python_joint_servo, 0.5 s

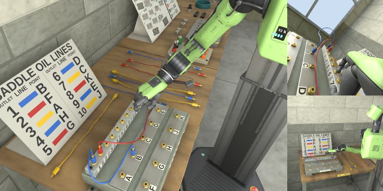R joints -16 31 130 -61 31, 445 -290 116, 31 -14 -94, 94 -13 33, 23, tips 16 21 107, 16 73 108, 7 44 74, -10 40 66. Torso joints 807. Base. Camera 885 109 706, -56 -51 -65, -69 73 3
arm.servo_j([-0.279, 0.548, 2.261, -1.061, 0.534])
arm.gripper.move(0.023)
arm.move_thumb(0.016, 0.021, 0.107)
arm.move_index(0.016, 0.073, 0.108)
arm.move_middle(0.007, 0.044, 0.074)
arm.move_ring(-0.010, 0.040, 0.066)
torso.move(0.807)
base.move(0.000, 0.000, 0.000)

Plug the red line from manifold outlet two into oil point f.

arm.servo_j([-0.361, 0.525, 2.342, -1.087, -0.048])
arm.move_thumb(0.017, 0.021, 0.106)
